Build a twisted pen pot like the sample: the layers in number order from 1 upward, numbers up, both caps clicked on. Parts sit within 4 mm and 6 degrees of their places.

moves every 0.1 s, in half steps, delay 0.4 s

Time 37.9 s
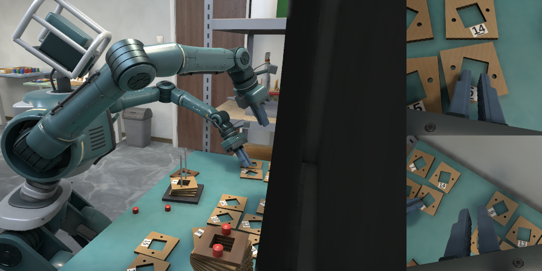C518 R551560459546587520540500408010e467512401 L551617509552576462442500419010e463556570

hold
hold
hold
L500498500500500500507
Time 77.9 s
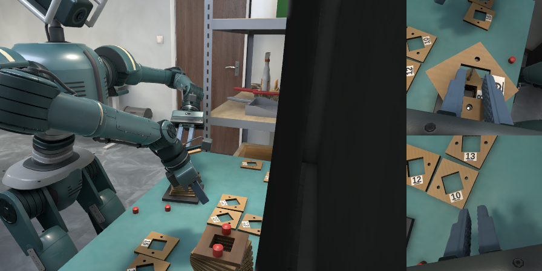C518 R508604420548587515530500405010e442526359 L488584468488569429401500517022e471541578

L500558500
L498538499
L500516500e503498499
R500500500
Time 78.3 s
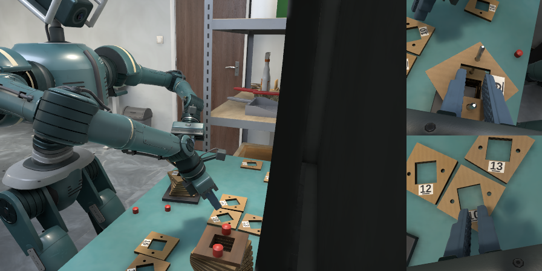C518 R515613429547587518537500407010e447531366 L488594468488569429401500517022e471544577

L500500500
hold
L500500500500500500490
L500500500500500500490
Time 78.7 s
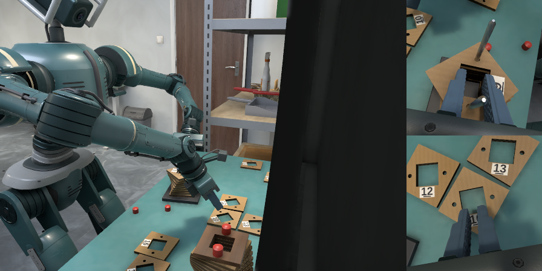C518 R515614429547586518537500407010e448532367 L488603467488569428401500517022e472547576

hold
hold
hold
hold
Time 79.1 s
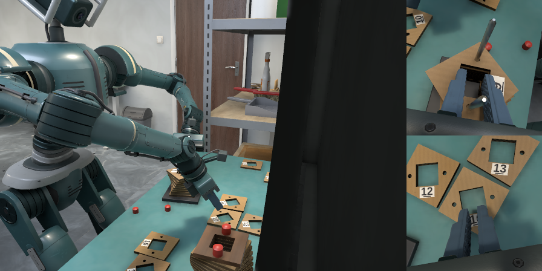C518 R515614429547586518537500407010e448532367 L488603467488569429401500517016e472546576

R507510504 L500468500
R514522507e512512520 L500434500500500500503
R521532511500502500500e514518525 L502410501
R523536512500504500500e517524532 L505402498500498500496
R520536510 L527410496502490501500
R517532507 L552424491505482503500
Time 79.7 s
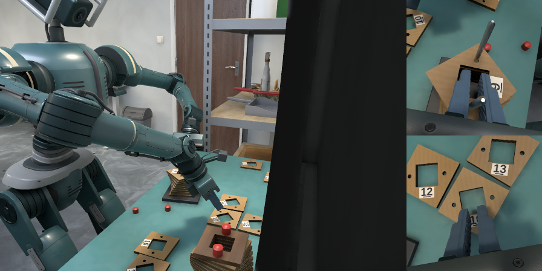C518 R516615430547586518537500407010e449533369 L488598467488569428401500517012e471544577

R510520503 L569446489507474504500
R504508500500500500512 L578462489507468504500
L577474491510466503500
R500498500500500500514 L574482491510466503500
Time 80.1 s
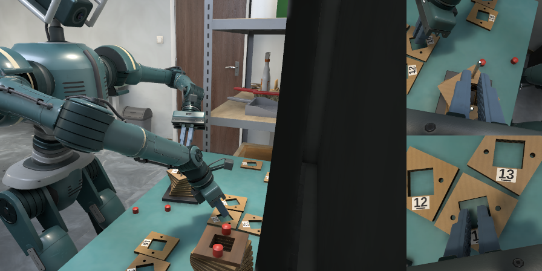C518 R521623432547587517535500406010e452538374 L492578467491570429401500512010e473539577

R500490500 L572484492510464503500
R497478501 L571484494510464503500
R490456506500504500500 L571484494510466503500
R482436513500510500500 L569486493510466503500e529484466
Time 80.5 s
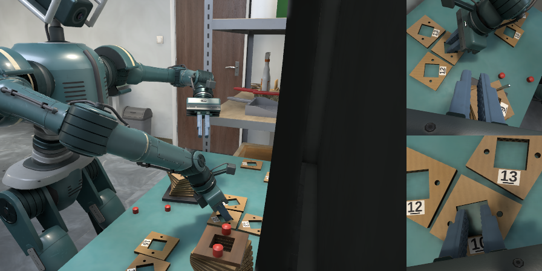C518 R522625432547587517535500406020e452539375 L508570465505574433401497488010e480538571

R470422523500516500500 L569484493510466503500
R459416531500522500500e503450499 L571482494510464503500
R454414532500524500500 L571484494510466503500
R452414536500526500500 L573484495510466503500
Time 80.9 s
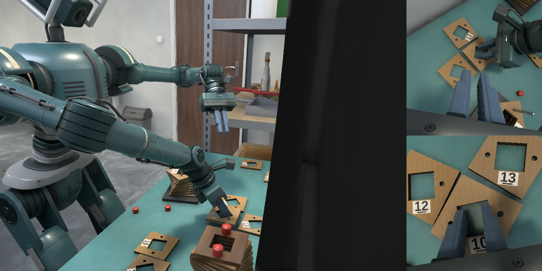C518 R521619433547587517534500406020e452536374 L522567464518579441406496465010e485537565

R449416537499526502500e507450517 L580482494510466503500
R449416537499526502500e510448528 L582480493509468500500
R446422539500526500500e510450532 L569482493506476501500
R440430546500526500500e513456540 L553484494504486500500
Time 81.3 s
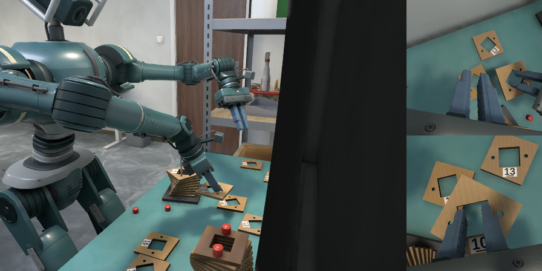C518 R513601439550586510520500402020e452526373 L537564462530583453418497442010e491533556

R433458551499524502500e516468551 L529494497503494499500
R428484555500520500503
R442510546500514500500
R462524530502508501500
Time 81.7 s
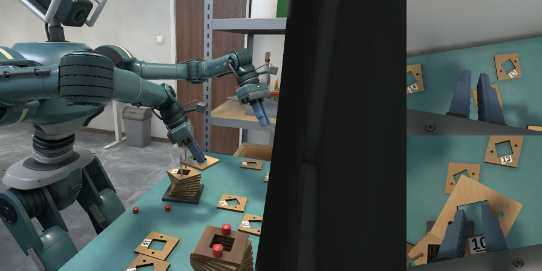C518 R502583447551586500500500400020e453515378 L554559461537586466434499425010e497529543

R482520513 L500500500
R494508503
hold
hold
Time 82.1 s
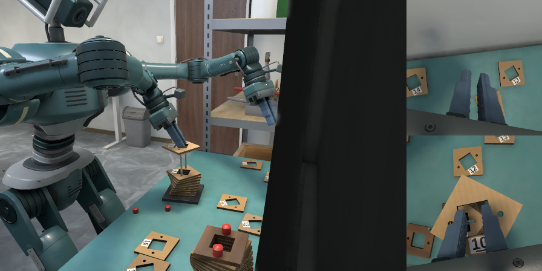C518 R487579458550586492484500401020e458512391 L558558461538587468436500423010e498529540

hold
hold
R510504516498502499507
R518506534
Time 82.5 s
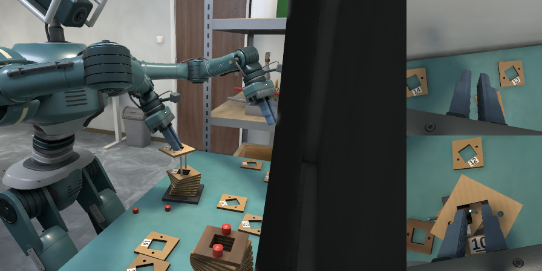C518 R485581459549587492484500401020e458513391 L558558461538587468436500423010e498529540

R521506542
R519504537498502499500
R511506522
R504510509
R502514501
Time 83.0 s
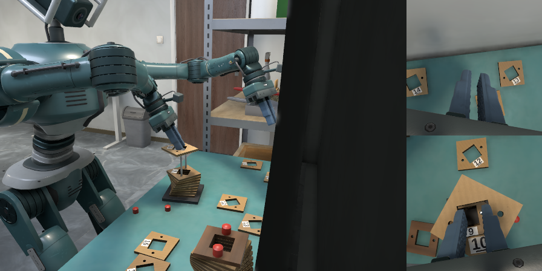C518 R488582464550586491483499402020e459514395 L558559461538587468436500423010e498529540

R500518500
R500530500
R500548500
R500572500
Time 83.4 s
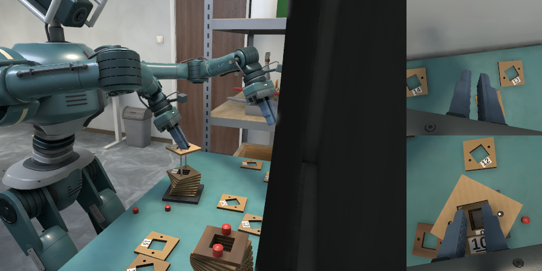C518 R490583468550586490482499402020e460516402 L558559461538587468436500423010e498529540

R501588498
R501562498
R500526500
hold
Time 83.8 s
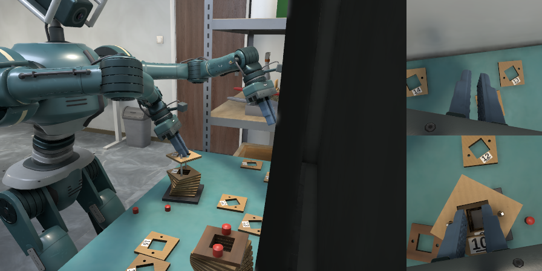C518 R490592468550586490482499402020e461519402 L558558461538587468436500423010e498529540

hold
R500498500500500500490
Re500492500
hold
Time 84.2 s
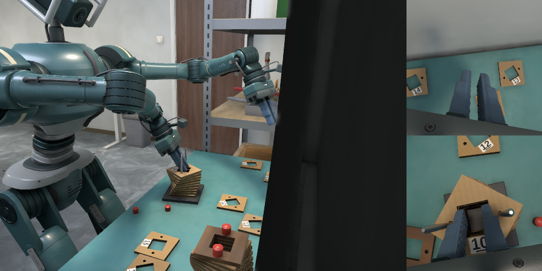C518 R490603468550586490482499402020e461527404 L558558461538587468436500423010e498529540

hold
R500502500
hold
hold
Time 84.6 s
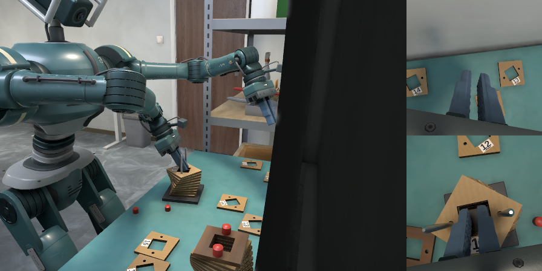C518 R490602468550586490482499402010e461526404 L558558461538587468436500423010e498529540

hold
R500464500
R500428500
R499404497
R495400488499498502500
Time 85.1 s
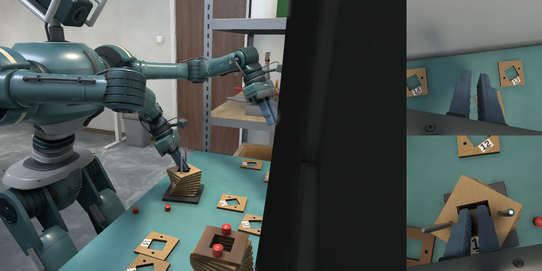C518 R490603468550586490482499402010e462526404 L558559461538587468436500423010e498529540

R487420455501494503500
R481452420500492504500e473460409
R478484400500490504500e463476393
R475508397499488506500e455494387
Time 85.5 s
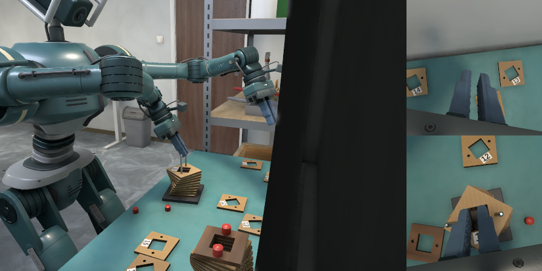C518 R489584467550586490482499402010e460516400 L558559461538587468436500423010e498529540

R475528397499486506500e448508392
R474538398499486506500e440514394
R475544401501484507500e432520401
R476548404501484507500e425524409
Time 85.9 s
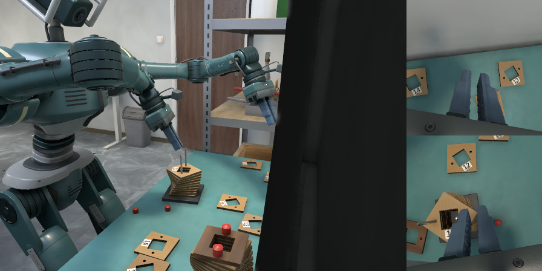C518 R485579447548588494490499400010e453511378 L558559461538587468436500423010e498529540

R476552404499484506500e418524415
R475552406499484506500e415524429
R476552404498486508500e411518433
R476552404501486507500e407520445
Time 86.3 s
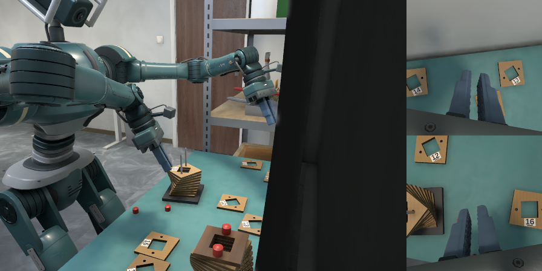C518 R479588426544590500502499400010e438515356 L558558461538587468436500423010e498529540

R477550405501486507500e410516456
R476552404499486506500
R477550407500486504500e412526470
R478550407500488504500e415538476
